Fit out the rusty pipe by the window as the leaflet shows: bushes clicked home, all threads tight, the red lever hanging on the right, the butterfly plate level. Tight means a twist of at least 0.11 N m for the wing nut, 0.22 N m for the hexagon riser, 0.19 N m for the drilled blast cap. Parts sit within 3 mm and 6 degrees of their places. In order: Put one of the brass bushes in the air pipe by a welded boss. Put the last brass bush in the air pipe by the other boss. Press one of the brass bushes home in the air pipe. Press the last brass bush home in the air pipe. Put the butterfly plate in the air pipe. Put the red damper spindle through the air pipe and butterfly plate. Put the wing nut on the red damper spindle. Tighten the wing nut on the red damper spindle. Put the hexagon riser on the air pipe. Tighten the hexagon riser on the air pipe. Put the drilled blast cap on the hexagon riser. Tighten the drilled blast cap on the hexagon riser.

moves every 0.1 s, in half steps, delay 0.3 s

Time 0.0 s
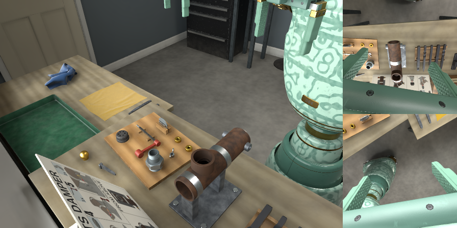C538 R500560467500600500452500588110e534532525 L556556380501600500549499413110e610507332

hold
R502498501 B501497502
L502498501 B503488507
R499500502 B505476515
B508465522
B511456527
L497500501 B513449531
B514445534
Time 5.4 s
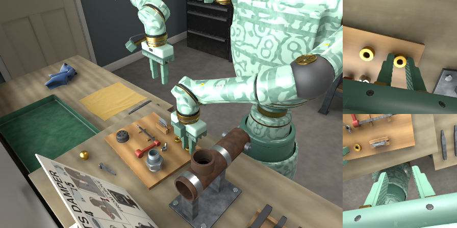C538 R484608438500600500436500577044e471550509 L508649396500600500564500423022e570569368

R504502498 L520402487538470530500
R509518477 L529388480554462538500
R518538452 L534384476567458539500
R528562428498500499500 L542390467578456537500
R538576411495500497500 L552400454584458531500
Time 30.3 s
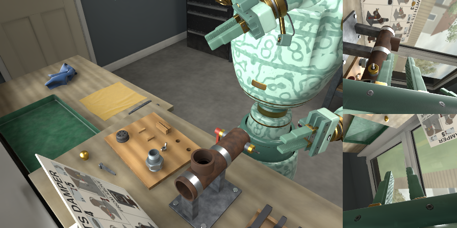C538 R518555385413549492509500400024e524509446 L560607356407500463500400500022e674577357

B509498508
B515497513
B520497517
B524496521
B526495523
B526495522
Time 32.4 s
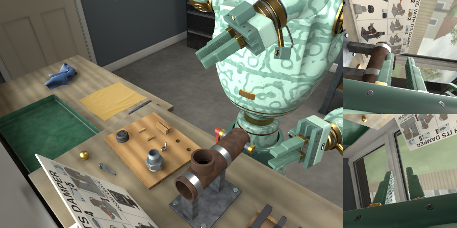C538 R512555364415549481522500402024e511509425 L545601345408504462491401511022e663583352

L392504570476504447500
L399524578478496438500
L407538581481492434500
L417552582489494427500
L425562581497498421500
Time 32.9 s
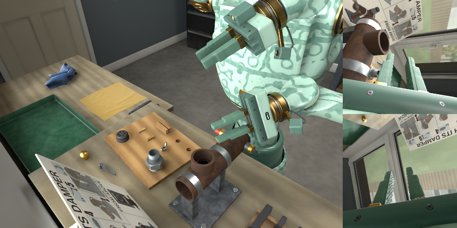C538 R512555364415549481522500402024e511509425 L518597358408526471464413534022e632588340

L435576581509506418500
L445588579522510418500
L457598573533514421500
L467600566539514426500
L476592555539512439500
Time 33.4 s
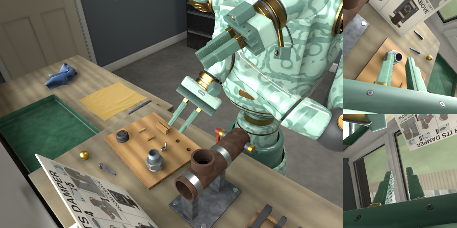C538 R512555364415549481522500402024e511509425 L496612379443575466419456540022e581590352

L485580542531508455500
L493562525520504475500
L498546509509502492500
L501526498
L501510498
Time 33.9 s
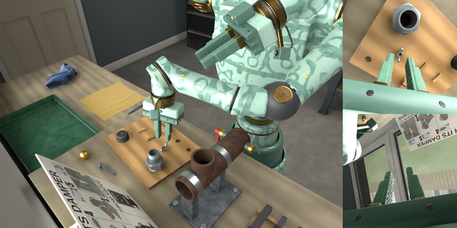C538 R512555364415549481522500402024e511509425 L487638395499600498410500544022e557586376

hold
hold
L502514501
L502526504
L502530504500502500500
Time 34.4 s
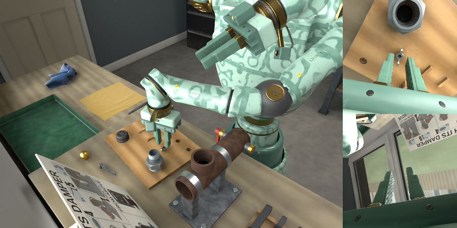C538 R512555364415549481522500402024e511509425 L487642396500600500411500545022e557588377

L500524503
L502516501
L502506501500500500478
hold
L500500500
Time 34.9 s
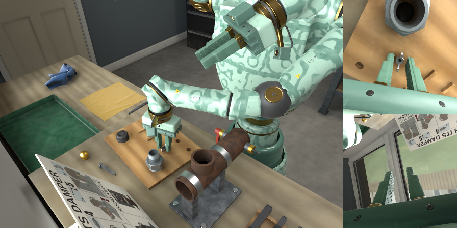C538 R512555364415549481522500402024e511509425 L487648396500600500411500545022e558590378

hold
L500496500
L502482501500496500500
L509464505502490501500
L533454516510464503500
L559452529519436505500
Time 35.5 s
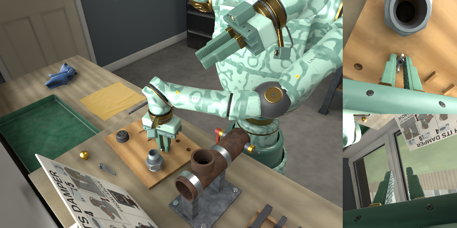C538 R512555364415549481522500402024e511509425 L488647396500600500410500545014e558590378

L578452537529416503500
L587452539534406499500
L583452531541402497500
L577450516544404497500
L570446499549406496500
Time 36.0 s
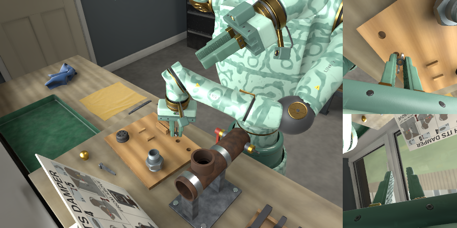C538 R512555364415549481522500402024e511509425 L500636402492599513400493497014e567593367

L564446490557410497500e613526458
L557442479562414496500e622530470
L555440470566416494500e629526480
L551438462572422491500e631518487
R500502503498500496506 L549436455578428489500e633510497
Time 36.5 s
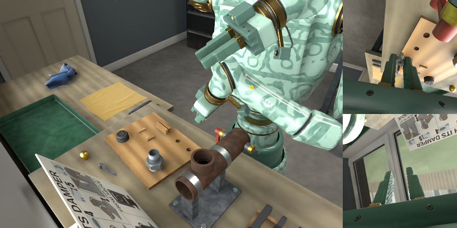C538 R512555364415549481522500402024e511509425 L520621403468585543443519420014e599600350

R502524510490498484500 L546436449584434488500e629504506
R503550518479496465500 L544436445587440485500e622496514
R505582529468496441500 L545440444590448480500e611490518
R507602536462498423500 L543446443594456475500
R512614543463504412500 L543458440597464472500
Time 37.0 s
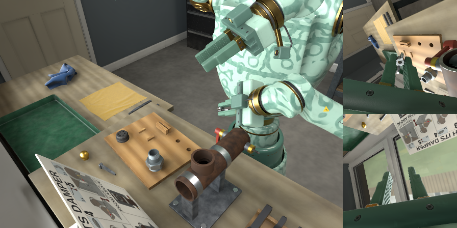C538 R513558365419554477523493403030e508509425 L532606392444555562495572431014e626602349

R516616544469510408500e357642560 L544468438597470468500
R519616543474516408500e376666575 L546484439598478461500
R521614545481522405500e401678595 L543502440595484455500e537502524
R519608543487526405500e427678613 L542532439591490447500e518528535
R518602538494528405500 L541562443586496441500e502540540
